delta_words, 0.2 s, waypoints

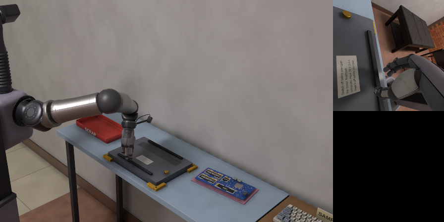R -128 921 1515, 3 99 17, -13 17 -98, 36, tips 12 15 105, 20 64 106, 5 64 105, -8 34 55. Base. Camera 991, 1 43 90, 100 -3 0

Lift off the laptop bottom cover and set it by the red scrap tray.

R right 7 down 1 near 17 tipaway 1 cw 24 close 1t500499500i500501500m500501500r499500500 B500500500
